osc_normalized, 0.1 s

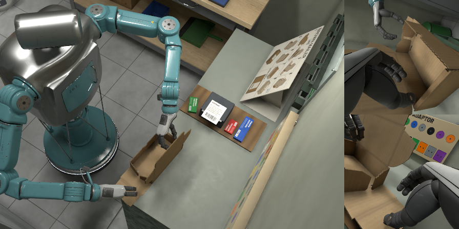R 567 -248 894, 23 44 -87, 87 31 39, 52, tips 15 8 125, 21 75 125, 4 75 125. L 610 8 937, 54 -6 -84, 4 100 -5, 36, tips 15 -22 124, 21 -72 125, 4 -72 125. Base. Camera 815 -506 2209, -19 43 -88, 85 52 8

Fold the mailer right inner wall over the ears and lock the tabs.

[-0.007, -0.011, -0.001, -0.087, -0.067, 0.039, 0.13, 0.000, 0.019, 0.000, 0.000, 0.000, 0.000, 0.000, 0.000, 0.000, -0.005, -0.032, -0.009, 0.018, 0.104, 0.012, 0.25, 0.000, 0.000, 0.000, 0.000, 0.000, 0.000, 0.000, 0.000, 0.000, 0.000, 0.000, 0.000]
